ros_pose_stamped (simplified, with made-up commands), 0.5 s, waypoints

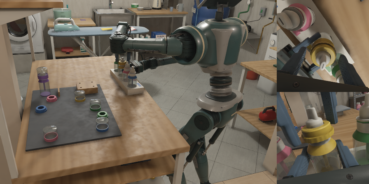R 511 212 81, 39 92 -7, 92 -39 -1, 53. L 510 210 132, 1 0 -100, 94 33 1, 68. Base. Camera -602 1170 639, 64 -63 -44, -69 -72 3
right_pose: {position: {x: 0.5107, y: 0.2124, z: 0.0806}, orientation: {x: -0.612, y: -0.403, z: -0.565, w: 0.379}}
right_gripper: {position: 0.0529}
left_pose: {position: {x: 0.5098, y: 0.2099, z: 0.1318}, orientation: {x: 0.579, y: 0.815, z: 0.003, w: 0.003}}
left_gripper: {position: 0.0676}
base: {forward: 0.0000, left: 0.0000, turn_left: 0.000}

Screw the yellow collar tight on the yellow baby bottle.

right_pose: {position: {x: 0.5107, y: 0.2123, z: 0.0805}, orientation: {x: -0.612, y: -0.403, z: -0.565, w: 0.379}}
right_gripper: {position: 0.0444}
left_pose: {position: {x: 0.5096, y: 0.2122, z: 0.1289}, orientation: {x: 0.534, y: 0.845, z: 0.003, w: 0.003}}
